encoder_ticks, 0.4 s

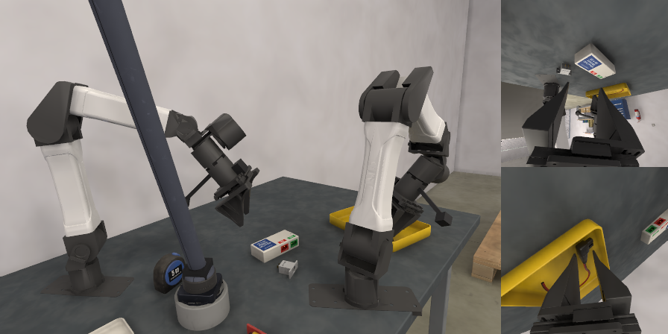R joints -39 16 110 72 61 -69, 271 -412 834, 9 55 -83, -43 77 47, 27. L joints 70 -2 112 35 83 -26, 184 -48 916, 8 -57 -82, 98 -9 16, 50. Camera -453 -197 1195, 96 18 -24, 16 -98 -8
1600,2235,3304,2864,2739,1268,27,2847,2028,3323,2446,2993,1756,50

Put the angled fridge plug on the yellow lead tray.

1600,2235,3300,2871,2739,1268,30,2847,2028,3323,2446,2993,1756,50
